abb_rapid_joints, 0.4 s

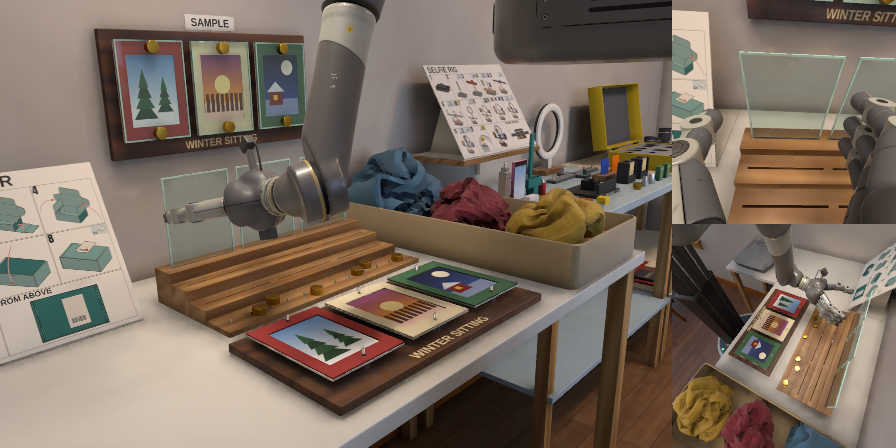R joints 26 82 24 110 32 -103 98, 701 -68 182, 94 -26 -24, -27 -96 0, 142, tips 0 -83 176, 30 82 178, 0 82 178, -30 82 178. Torso joints 986. Camera 16 666 401, 50 -83 -25, -86 -51 -3
MoveAbsJ [26.1,82.1,24.0,109.8,31.5,-103.5,97.9], vmax, fine, tool0;
g_MoveTo 141.8;
Set_thumb [0.0,-83.5,175.9];
Set_index [30.3,81.9,177.9];
Set_middle [0.0,81.6,178.5];
Set_ring [-30.3,81.9,177.9];
Set_torso [985.8];

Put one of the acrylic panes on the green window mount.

MoveAbsJ [25.6,92.0,23.1,96.7,27.7,-111.9,102.2], vmax, fine, tool0;
Set_thumb [0.0,-83.5,176.0];
Set_index [30.3,81.4,178.1];
Set_middle [0.0,82.0,178.3];
Set_ring [-30.3,82.0,177.9];
